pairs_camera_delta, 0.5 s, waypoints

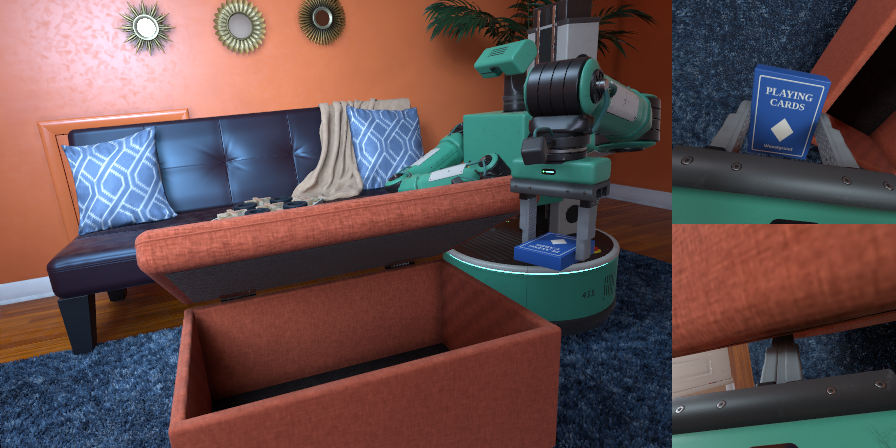R 371 12 1025, -26 76 -60, -9 60 79, 0. L 306 29 594, 9 96 26, -58 -16 80, 65. Camera 788, -9 -96 -26

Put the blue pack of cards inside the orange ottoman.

R: position x=-37 y=-93 z=+41 rotation rx=+10.7 ry=-1.5 rz=+4.4 | L: position x=+0 y=+0 z=+0 grip=-10
